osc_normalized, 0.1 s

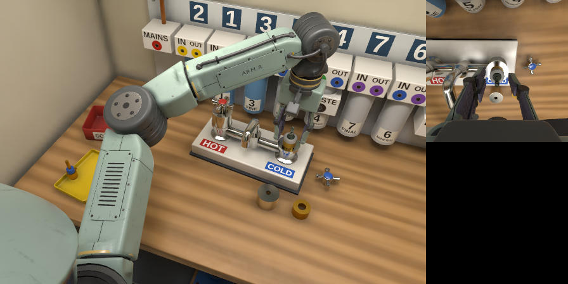R 760 -178 125, 0 0 -100, -10 -99 0, 46. Camera 154 -194 689, 65 23 -72, 34 -94 1

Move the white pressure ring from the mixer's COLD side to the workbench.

[0.000, 0.000, -0.008, 0.000, 0.000, 0.000, 0.23]
